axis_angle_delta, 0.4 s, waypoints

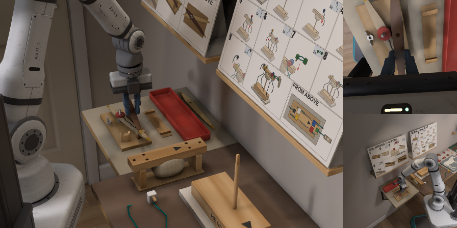R 391 -211 927, -1 0 -100, 38 -92 -1, 18. Base. Camera -977 -483 1802, 84 10 -54, 11 -99 -1

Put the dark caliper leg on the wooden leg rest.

position: 3.0 -5.8 -2.7; rotation: -0.03 -0.03 1.00 7.3; gripper: 0.0
